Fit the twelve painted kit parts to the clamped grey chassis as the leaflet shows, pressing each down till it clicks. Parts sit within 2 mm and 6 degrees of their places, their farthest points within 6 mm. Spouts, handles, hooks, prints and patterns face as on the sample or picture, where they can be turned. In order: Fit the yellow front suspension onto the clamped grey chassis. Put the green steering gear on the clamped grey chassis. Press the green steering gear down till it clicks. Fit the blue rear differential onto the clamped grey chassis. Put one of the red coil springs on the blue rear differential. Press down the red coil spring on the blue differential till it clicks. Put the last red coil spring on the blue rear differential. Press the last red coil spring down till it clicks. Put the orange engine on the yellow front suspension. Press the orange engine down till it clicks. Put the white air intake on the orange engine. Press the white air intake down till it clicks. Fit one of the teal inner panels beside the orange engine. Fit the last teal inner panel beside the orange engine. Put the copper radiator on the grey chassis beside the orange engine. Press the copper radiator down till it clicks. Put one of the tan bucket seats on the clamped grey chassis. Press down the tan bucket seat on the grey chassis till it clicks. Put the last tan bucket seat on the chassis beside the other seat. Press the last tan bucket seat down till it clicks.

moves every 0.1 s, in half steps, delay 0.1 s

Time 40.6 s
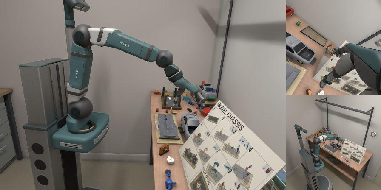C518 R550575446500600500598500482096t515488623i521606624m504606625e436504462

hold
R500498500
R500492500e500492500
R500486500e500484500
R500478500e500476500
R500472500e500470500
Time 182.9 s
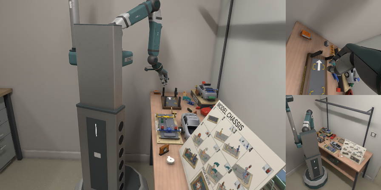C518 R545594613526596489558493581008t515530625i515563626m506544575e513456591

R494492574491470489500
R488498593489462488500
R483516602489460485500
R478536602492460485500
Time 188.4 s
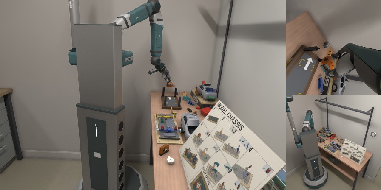C518 R557594611548585480539500592024t515519624i515572625m507545563e517459587

R523500372500530500500
R515502370498530499500
R509500370498530499500
R501500371500532500500
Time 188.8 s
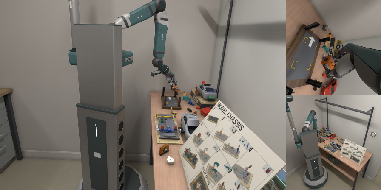C518 R561594584542586470558500581024t515519624i515572625m507545563e524459572

R491500370499532502500
R484502372497532500500
R475502373498532499500
R465502375498534499500
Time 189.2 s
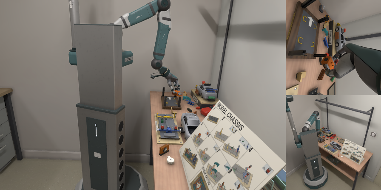C518 R558594557534586461576500565024t515519624i515572625m507545563e527459555

R458500377500534500500
R450500380499534502500
R444500388499534502500
R437500395500534500500
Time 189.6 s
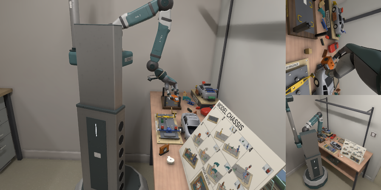C518 R548594532523586454590500544024t515519624i515572625m507545563e527460536

R441500409498532499500
R448500429497524500500
R464500456499516502500
R483500480
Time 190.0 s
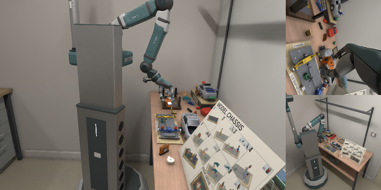C518 R536594516513586450597500525024t515519624i515572625m507545563e524462523

R495500493
hold
hold
hold
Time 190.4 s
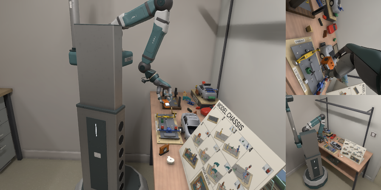C518 R535594514512586450597501523024t515519624i515572625m507545563e524462522

B501500500
B509500500
B523500500
B538500500
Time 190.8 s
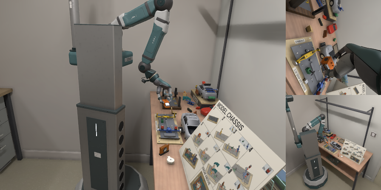C518 R536594515512586450597500523024t515519624i515572625m507545563e525462523

B549500501
B555500501
B554500502
B549500501
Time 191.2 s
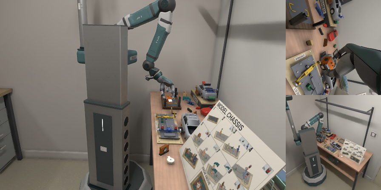C518 R543594533512586450597501523024t515519624i515572625m507545563e532462541

B538500501
B523500500
B507500497
B498500485
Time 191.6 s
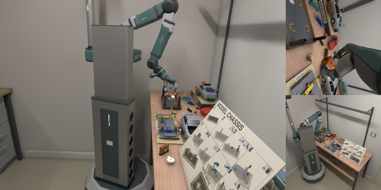C518 R549594550512585449597501524024t515519624i515572625m507545563e538462557

B494500467
R500500500 B493500450
B492501440
R500500497 B492501438
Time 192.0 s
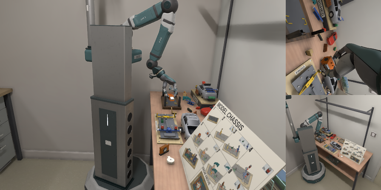C518 R545594538506586449599501513024t515519624i515572625m507545563e534462545

B493501444
B494500457
B496500475
hold
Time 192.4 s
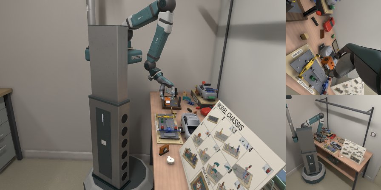C518 R539594524499586448600501499024t515519624i515572625m507545563e530462534

R500500503
hold
hold
hold
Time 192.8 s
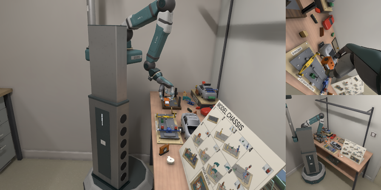C518 R538594523498586448600501498024t515519624i515572625m507545563e529462533

R500518503
R502540504
R503560505502500501500
R503570505
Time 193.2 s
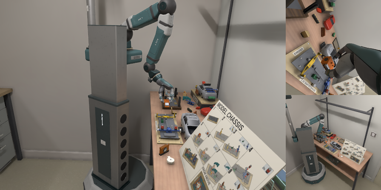C518 R538598523499586449600500498024t515519624i515572625m507545563e531467532

R500564506
R500548503500500500500
R500526503
hold
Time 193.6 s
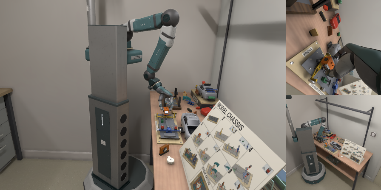C518 R538612524498586449600501498024t515519624i515572625m507545563e536482530

hold
R500500500
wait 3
R498504499
R500506497
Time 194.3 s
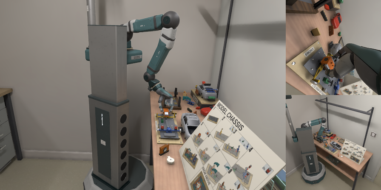C518 R538613524499586449600501498024t515519624i515572625m507545563e536483530

R500506497
hold
R500502500
R500504500
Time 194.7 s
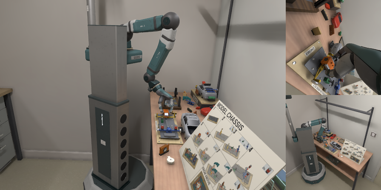C518 R538614524498586449600501498024t515519624i515572625m507545563e536484529

R500508500
R500508500
hold
hold
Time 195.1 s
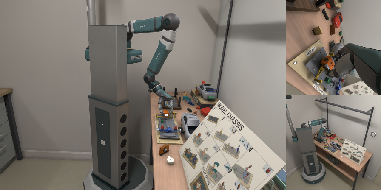C518 R538615523498586449600501498024t515519624i515572625m507545563e536485529

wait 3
Rt500510498i501491498
Rt500499500i500499500
Rt500498500i500502500
Rt500496500i500504500
Rt500494500i500507500m500499503
Ri500506500m500499506
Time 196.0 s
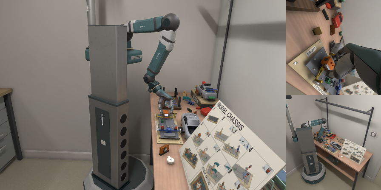C518 R538615524498586449600501498031t515515624i515577625m507544563e536485529

Rt500497500m500500506
Ri500501500m500500506
Rt500501500m500500505
Rm500500504
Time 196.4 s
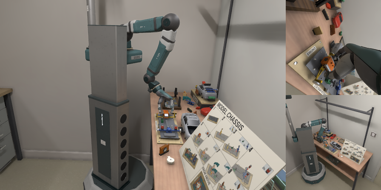C518 R538615524498586449600501498035t515512624i515581625m507544571e536485529

hold
hold
R500496497506506500500m500500501
R501492496514514496500
R501488493521526491500
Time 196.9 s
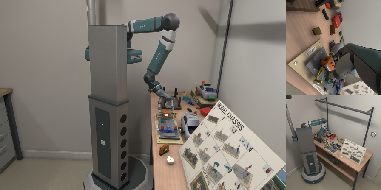C518 R538615523498587451600501496034t515513624i515581625m507544574e536485529

R499486492529536491500
R498484490529538491500
R499488492525532493500
R500492494517522496500
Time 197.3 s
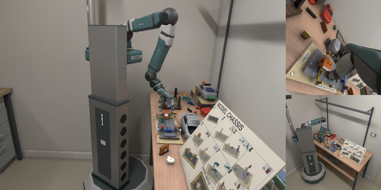C518 R538612522494596471595497470034t515513624i515581625m506544574e532476527

hold
hold
hold
Rt500506500i500494500
Rt500512500i500488500
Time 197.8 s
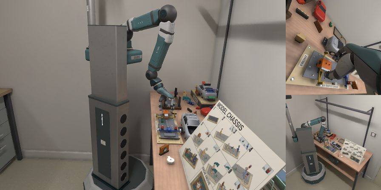C518 R538612522493597477593498464034t515513624i515581625m506544574e532475527

Rt500512500i500488500
Rt500511500i500487500
Rt500510500i500494500
Rt500503500i500494500
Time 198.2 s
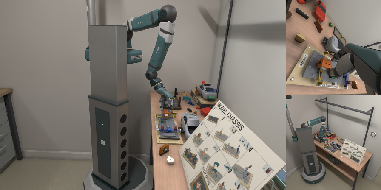C518 R538612522493597477593498464013t515527625i515566626m507544574e532475527

Rt500504500
Rt501503499i501494499
Rt501513496i502486495m500500497
Rt500501500i500500499m499500500
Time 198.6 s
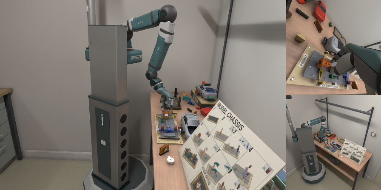C518 R538612522493597477593498464006t515531624i515561626m507544574e532475527

Ri499504501m500500501
hold
hold
hold
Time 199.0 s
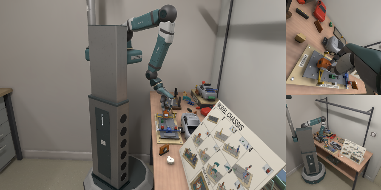C518 R538612522493597477593498464004t515532624i516560625m507544574e532475527

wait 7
R499504502
R499510502
R497512500i500501500
R496518502
R496522502
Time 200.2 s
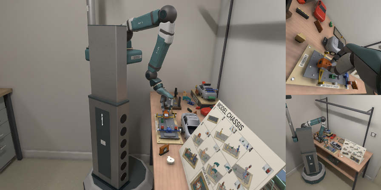C518 R538612522494597476593497464004t515533624i515561625m507544574e532476527

R497526500i500501501
R497526500t501503500i501497500m500500499
Rt501509498i501492498m500500497
Rt502515495i503486495
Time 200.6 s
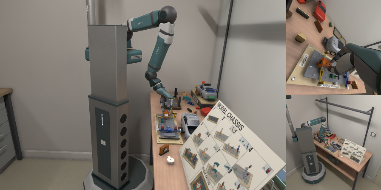C518 R538612522494597476593496464003t515534624i515561625m507544573e532477526

Rt502513496i502487496m500500497
Rt502511497i502489497m500500497
Rm500500497
Rt502510497
R500516500t501506498i501493498m499500500
R501506498t501499500i500499500m500499503
R501496498t501494501i500504501m500499504
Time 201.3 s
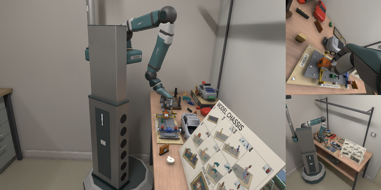C518 R538612522494597476593497464003t515534624i516561625m506544569e532476527

R501488498t500493501i499505501m500499504
R500488500500500500500m500500502
R500494500t500498500m500501502
Ri500501500
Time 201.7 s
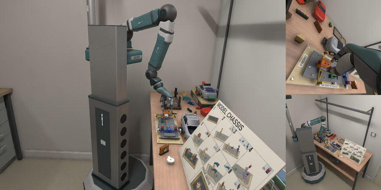C518 R538611522493597476593498464011t515528625i515565626m507543574e531474527

hold
R500498500
R500484503
R503470505500498500500
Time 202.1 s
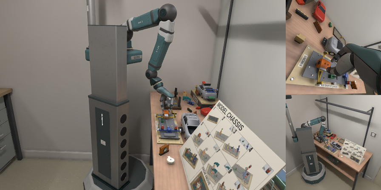C518 R538610522493597476593498464011t515528624i515566626m507544575e531472528

R513466519500492500500
R520470528500488500500
R517482523
hold
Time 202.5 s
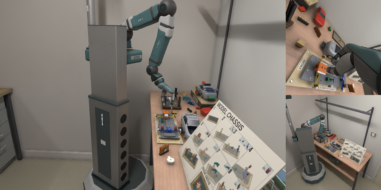C518 R540604525495597476595498469011t515528624i515566626m507544575e531467532

hold
R500500500500500500500
hold
B496500500
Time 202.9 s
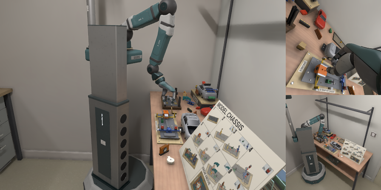C518 R541603527495597476595498470011t515528624i515566626m507544575e532466533

B488500500
B479500499
B471500498
B463500498
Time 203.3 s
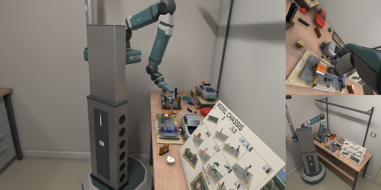C518 R538603522495597476595498470011t515528624i515566626m507544575e527466527

B456500498
B449500498
B443500498
B438500498
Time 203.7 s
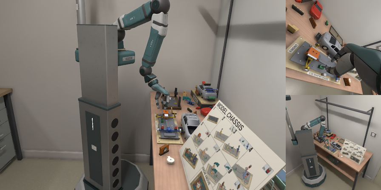C518 R528603508495597476595498470011t515528624i515566626m507544575e518466515

B435500499
B432500499
B430500499
B429500499
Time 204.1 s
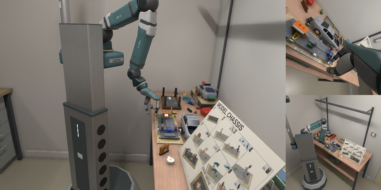C518 R509603482495597476595498469011t515528624i515566626m507544575e497466486

B429500499
B430500499
B433500499
B436500500
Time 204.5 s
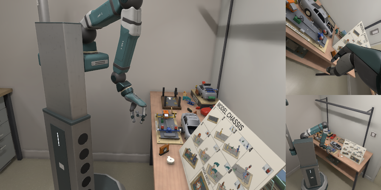C518 R493603460495597476595498469011t515528624i515566626m507544575e484466467

B440500500
B446500500
B452500499
B459500499
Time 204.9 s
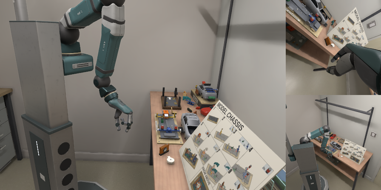C518 R476603437495597476595498469011t515528624i515566626m507544575e465466442

B466500499
B474500500
B482500500
B491500500
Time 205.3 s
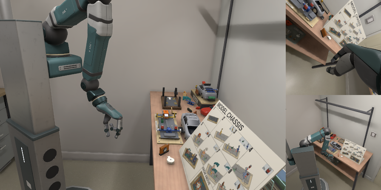C518 R469603427495597476595498469011t515528624i515566626m507544575e459466434

hold
hold
hold
hold
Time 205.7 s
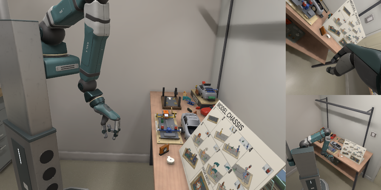C518 R467603425495597476595498469011t515528624i515566626m507544575e458466432

R504500498t500499500 B500500500
R524506494497492500500t500489500i500510500
R550514488493486502500
R581522483489478504500t500492500
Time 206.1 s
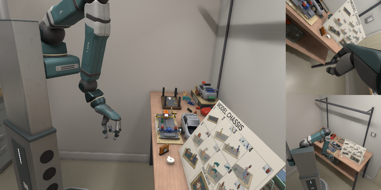C518 R469603424495597475596497470015t515526625i515568626m507544575e458466432

R604526481485472503500
R617528484483468501500
R623528490483468501500
R624530494483470501500
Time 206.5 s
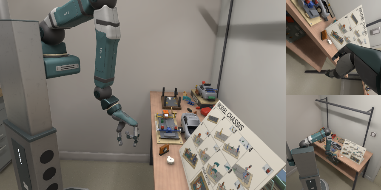C518 R490609420499594465599497490027t515518625i515576626m507544575e464471437

R625530500483470501500
R622528505483470501500
R613528510484474500500
R584530510489480498500
